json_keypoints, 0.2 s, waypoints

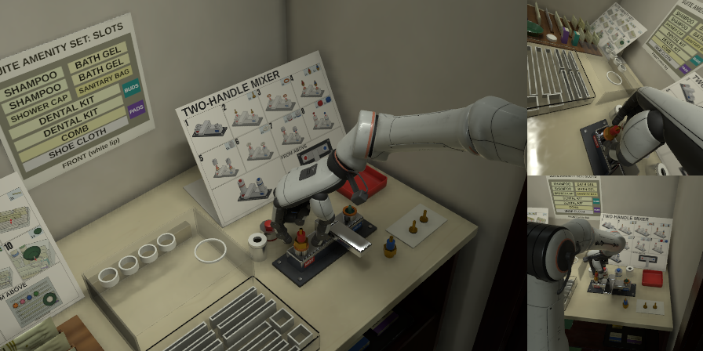R 615 25 84, -2 1 -100, 78 63 -1, 22, tips 21 36 176, 21 97 178, 9 61 105, -14 57 94, -30 56 85. Base. Camera -11 595 964, 61 -47 -64, -64 -76 -6
{"arm": {"points": [617.2, 23.6, 203.7, 598.4, 11.7, 84.0, 630.9, 38.0, 83.6], "thumb": [21.3, 36.3, 176.4], "index": [21.5, 97.5, 178.1], "middle": [8.8, 61.3, 105.2], "ring": [-14.0, 56.8, 94.0], "little": [-30.4, 55.6, 84.7]}, "base": [0.0, 0.0, 0.000]}

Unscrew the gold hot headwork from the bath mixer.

{"arm": {"points": [615.2, 24.4, 204.9, 595.8, 15.5, 85.0, 633.1, 34.1, 84.8], "thumb": [21.5, 35.7, 176.4], "index": [21.2, 96.6, 178.0], "middle": [8.7, 61.6, 105.7], "ring": [-14.1, 56.8, 94.2], "little": [-29.5, 55.5, 84.2]}}
